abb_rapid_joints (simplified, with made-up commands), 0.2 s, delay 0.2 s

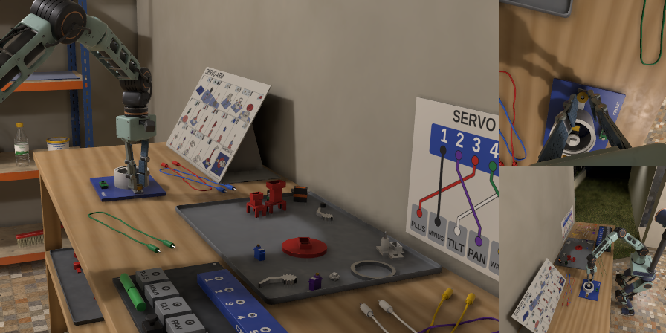R joints -16 45 26 83 -21 57 -69, 510 312 49, -1 0 -100, -89 -45 1, 25. Torso joints 288. Base. Camera 95 -1374 540, 40 88 -25, 91 -40 1
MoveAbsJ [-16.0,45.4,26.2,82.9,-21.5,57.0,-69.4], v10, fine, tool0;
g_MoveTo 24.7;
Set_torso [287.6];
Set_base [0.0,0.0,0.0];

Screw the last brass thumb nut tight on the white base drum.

MoveAbsJ [-24.1,43.6,13.9,82.4,-11.8,56.2,-23.2], v300, fine, tool0;
g_MoveTo 21.8;
Set_base [-0.1,0.0,0.0];
